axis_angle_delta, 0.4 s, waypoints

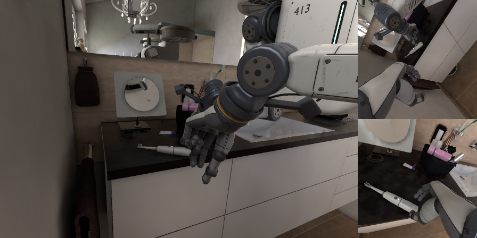R 234 -273 61, 25 -14 -96, -49 -87 -1, 36, tips 15 21 124, 23 72 125, 6 72 125, -10 40 66, -21 39 60. L 344 -4 113, 24 -6 -97, 23 97 -1, 41, tips 15 -19 124, 23 -75 125, 6 -74 125, -10 -41 66, -21 -39 59. Camera 529 270 293, -41 -88 -25, -91 41 6

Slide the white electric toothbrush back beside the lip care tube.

right position: 0.0 0.0 -3.8; rotation: -0.56 -0.76 -0.32 5.2; gripper: 3.6; thumb: 0.0 0.0 0.0; index: 0.0 0.0 0.0; middle: 0.0 0.0 0.0; ring: 0.0 0.0 0.0; little: 0.0 0.0 0.0
left position: 0.0 0.0 0.0; gripper: 4.0; thumb: 0.0 0.0 0.0; index: 0.0 0.0 0.0; middle: 0.0 0.0 0.0; ring: 0.0 0.0 -0.1; little: 0.0 0.0 0.0
